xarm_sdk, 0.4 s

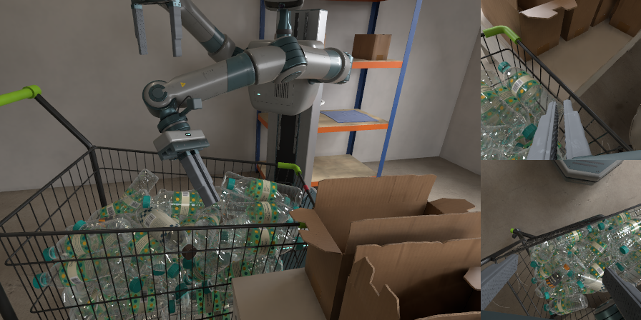R 644 -97 1053, 0 0 -100, 0 100 0, 128. L 812 212 762, 12 64 -76, 97 11 24, 10. Camera 1223 562 1096, -76 -51 -41, -56 83 1
right.set_servo_cartesian([644.3, -97.4, 1052.9, -179.9, -0.1, 180.0])
right.set_gripper_position(850)
left.set_servo_cartesian([811.6, 212.0, 761.8, 162.6, -37.4, 107.1])
left.set_gripper_position(64)

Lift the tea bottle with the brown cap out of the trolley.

left.set_servo_cartesian([811.4, 208.0, 761.0, 162.9, -35.6, 106.0])
left.set_gripper_position(287)
